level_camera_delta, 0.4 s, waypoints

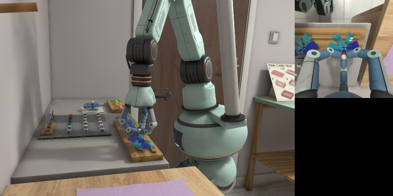R -15 249 705, 0 100 0, -24 0 -97, 14, tips 0 -15 132, 13 7 132, -13 7 132. Base. Camera 314, 1 19 98, 100 -4 0

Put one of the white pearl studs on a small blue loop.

R500511500500500500498t500499501i500499500m501500500 B499500500
